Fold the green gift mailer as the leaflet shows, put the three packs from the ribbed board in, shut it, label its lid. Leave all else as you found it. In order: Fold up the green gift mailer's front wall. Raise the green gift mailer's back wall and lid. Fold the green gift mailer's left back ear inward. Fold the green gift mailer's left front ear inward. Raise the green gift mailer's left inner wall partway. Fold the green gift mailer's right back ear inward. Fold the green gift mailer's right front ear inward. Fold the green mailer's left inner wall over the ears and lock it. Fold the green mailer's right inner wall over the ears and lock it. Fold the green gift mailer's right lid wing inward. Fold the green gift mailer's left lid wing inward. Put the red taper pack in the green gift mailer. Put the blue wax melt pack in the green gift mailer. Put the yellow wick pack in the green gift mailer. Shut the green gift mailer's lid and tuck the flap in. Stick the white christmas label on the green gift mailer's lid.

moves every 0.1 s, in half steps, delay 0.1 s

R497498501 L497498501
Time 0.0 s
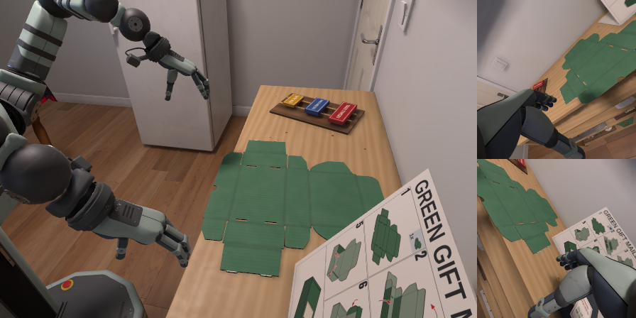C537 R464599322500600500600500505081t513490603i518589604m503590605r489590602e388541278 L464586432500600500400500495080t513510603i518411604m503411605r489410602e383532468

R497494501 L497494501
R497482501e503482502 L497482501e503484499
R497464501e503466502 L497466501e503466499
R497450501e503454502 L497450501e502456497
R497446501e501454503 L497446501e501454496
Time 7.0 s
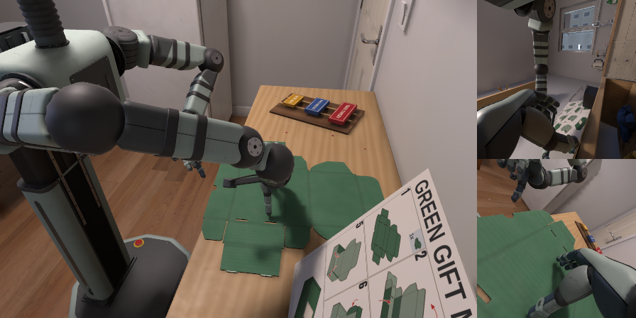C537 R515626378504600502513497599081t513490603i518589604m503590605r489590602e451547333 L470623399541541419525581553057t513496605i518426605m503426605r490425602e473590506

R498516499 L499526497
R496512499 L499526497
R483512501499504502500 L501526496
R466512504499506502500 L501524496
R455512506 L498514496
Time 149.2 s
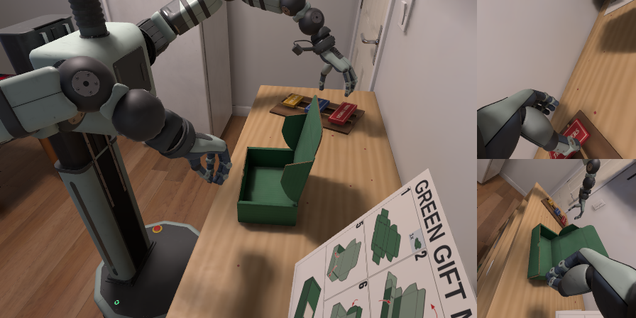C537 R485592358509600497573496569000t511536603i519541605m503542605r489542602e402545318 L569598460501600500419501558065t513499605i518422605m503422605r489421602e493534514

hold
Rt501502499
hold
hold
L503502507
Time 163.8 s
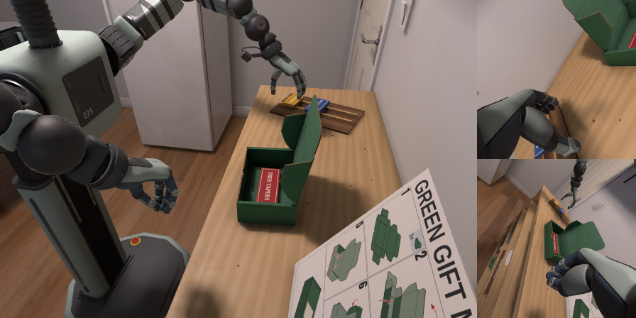C537 R463592341508600497573496568000t511536603i518542605m504543605r489542602e379545301 L537599465501600499413501549068t512501604i517420605m503420606r490420602e460533516

L552490566500520500500
L524494533
L503498507501502498500
hold
hold
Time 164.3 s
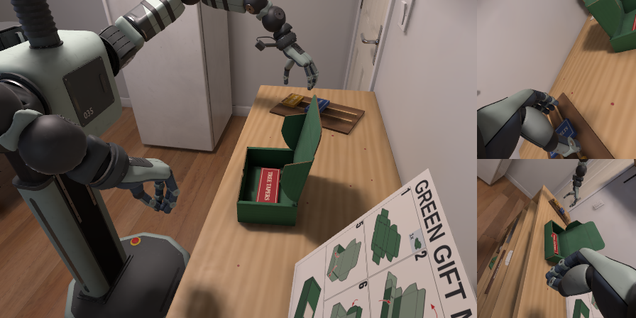C537 R463592341508600497573496568000t511536603i519541605m504543605r489542602e379545301 L544598473501600499417501556068t512501604i517420605m503420606r490420602e461535516

L497498501500500500500
B501500500
B508501500
B518502500
B526503500
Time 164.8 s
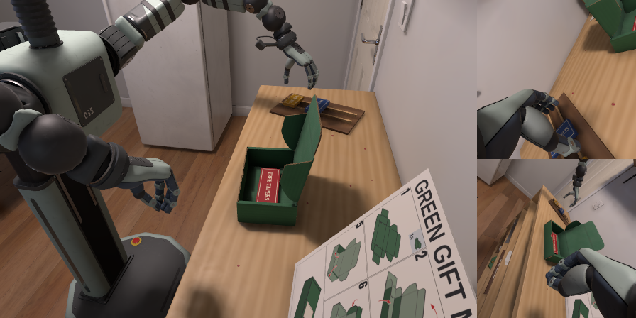C537 R465592341509600497573496568000t511536603i519541605m504543605r489542602e383545300 L546597473501600499417502556068t512501604i517420605m503420606r490420602e464535515

B524503501
B514502501
hold
hold
hold
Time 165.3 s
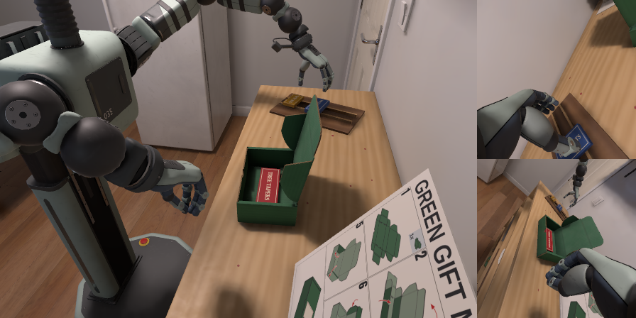C537 R473592341508600497573496569000t511536603i519541605m504543605r489542602e389545300 L553598473501600499417501556068t512501604i517420605m503420606r490420602e470535516

hold
hold
hold
hold
hold
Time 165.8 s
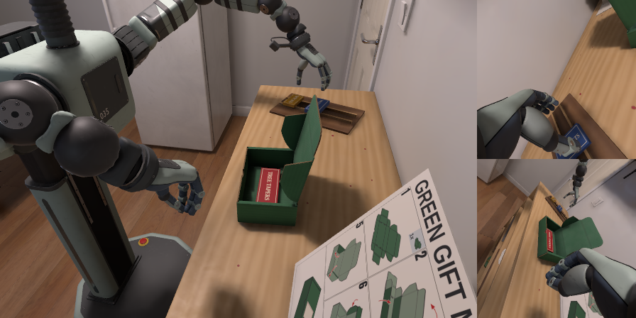C537 R474592340508600497573496569000t511536603i519541605m504543605r489542602e389545300 L554598473501600500417501556068t512501604i517420605m503420606r490420602e470535515

hold
hold
L521510526i500501500m500501500r500501500
L543520551
L552526566
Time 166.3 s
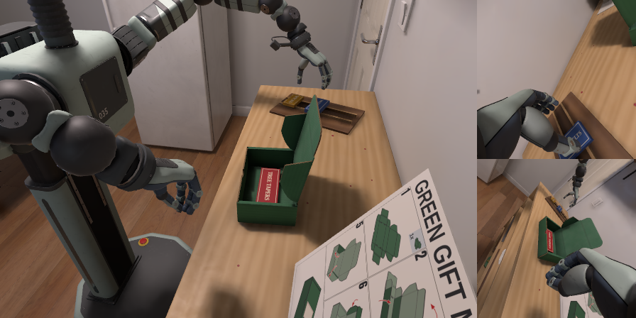C537 R473592340508600497573496569000t511536603i519541605m504543605r489542602e389545300 L557600478501600499417501556067t513501604i517421605m503421606r490420602e472537514

L548522561
L528512538
L508502513
Lt500499500
hold
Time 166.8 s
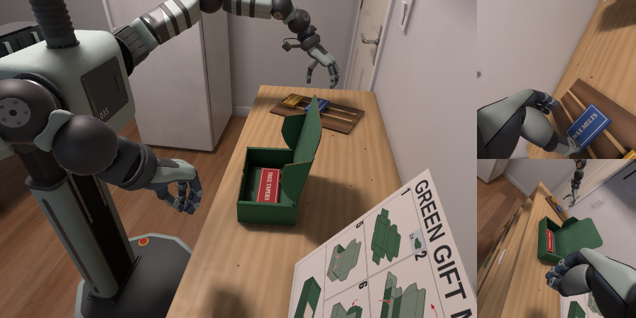C537 R473592340508600497573496569000t511536603i519541605m504543605r489542602e389545300 L564603486501600499417501556067t513501604i517421605m503421606r490421602e476540511

L497498501
hold
L497514501
L497540498
L497560498
L498564496500502500500
